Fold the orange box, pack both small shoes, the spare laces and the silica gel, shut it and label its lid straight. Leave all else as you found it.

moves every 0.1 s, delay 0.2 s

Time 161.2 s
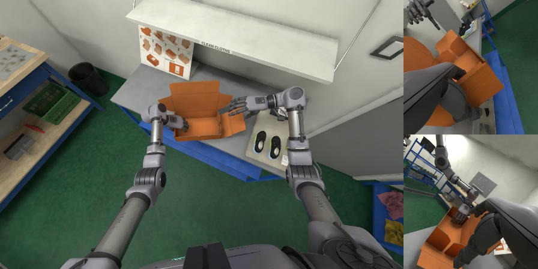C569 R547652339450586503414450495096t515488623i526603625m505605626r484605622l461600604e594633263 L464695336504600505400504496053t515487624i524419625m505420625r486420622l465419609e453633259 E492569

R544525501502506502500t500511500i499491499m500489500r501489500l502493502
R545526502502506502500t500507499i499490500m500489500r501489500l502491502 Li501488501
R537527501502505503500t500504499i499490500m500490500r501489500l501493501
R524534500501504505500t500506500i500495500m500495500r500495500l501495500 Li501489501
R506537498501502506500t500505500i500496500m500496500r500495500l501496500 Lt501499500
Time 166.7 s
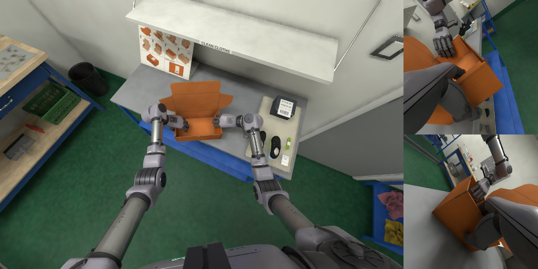C569 R525689344470587538405470493021t516534622i523570625m505570625r487570622l467569610e566648250 L465695336504600505400505496053t515486624i524418625m505419625r486420622l465419609e453633259 E492569

Rt501514495i499492498m500495499r500497499 Li500495500
R502500499t501515495
R502502499500500501500t502516495i499491498m500494499l500498500
R502503499500500502500t502517494 Li500496501
Rt502518493i499490497m500493498
R502503499499501502500t502519492i499488497
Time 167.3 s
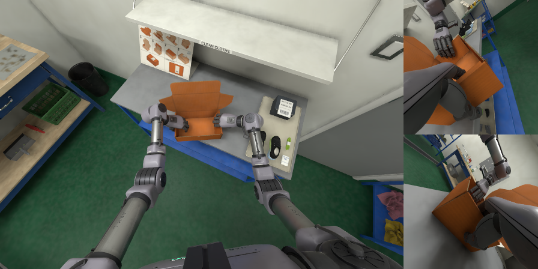C569 R525689344469587538405469492019t515535623i522568625m505569625r487569621l467568610e566648250 L465695336505600505400505496053t515486625i524418625m505419625r486420622l465419609e453633259 E492569

R502503499499501503500t503520492m500492497l500497499
Rt503521492l500497499 Li500496500
R502502499t503522491i499487496m500491497r500496499l500497499
Li500497500
R502502499500501501500t504524490i499486496l500497500
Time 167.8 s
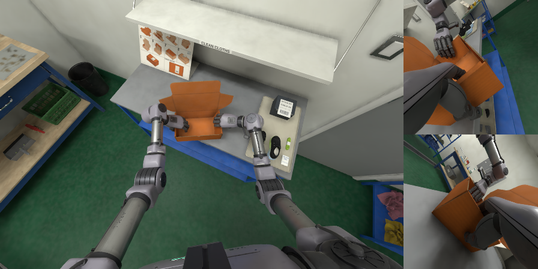C569 R526689344466586538406466492018t515535622i522568625m505569625r487569621l467569609e568648250 L465695336505600505400505496053t515486625i524418625m505419625r486420622l465419609e453633259 E492569

hold
Rt504526489i499485496m500490497l500497500 Li500498501
R501503499500500499500t503521492i499487497m500491498r500497499l500498500
R501503499500500494500t503514495i499491498m500493498r500498500l500499500
R500504499500501489500t502509497i500493498m500494498l500498500 Li500498501
R499504499500501487500t501505499i500495499m500495499l500498500
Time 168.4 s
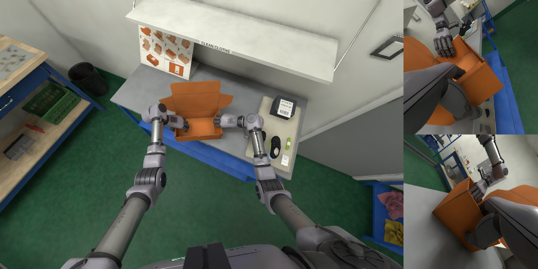C569 R526689344466586538406466492018t515536622i522569625m505569625r487570621l467570609e567648250 L465695336505600505400505496052t515486625i524419625m505419625r486420622l465419609e453633259 E492569

R499504498501501486500t501503499i500496499m500496499l500499500
R500504498501501487500t500502500i500497500
R501504498500501489500t500502500m500498500l500499500
Rt499501500i500497500
Li500499500
